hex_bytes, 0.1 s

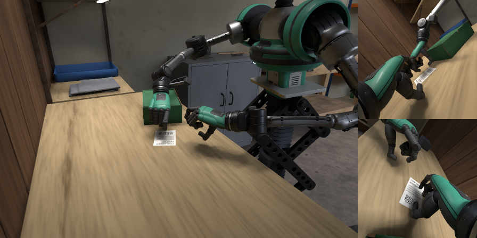R -53 381 771, 0 98 -19, 2 -19 -98, 27, tips 16 18 106, 17 77 108, 6 43 75, -10 40 66, -21 39 59. L 43 352 718, -59 74 30, 66 67 -34, 28, tips 16 -17 107, 16 -76 108, 6 -44 75, -10 -40 66, -22 -39 60. Base. Camera 1241, 0 40 92, 100 1 0

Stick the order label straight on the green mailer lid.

8027DA83D8687F67FEB70800800800800800800800800800800800800800800800800800800800800800B5E800800800800800800800800800800800800800800800800800800
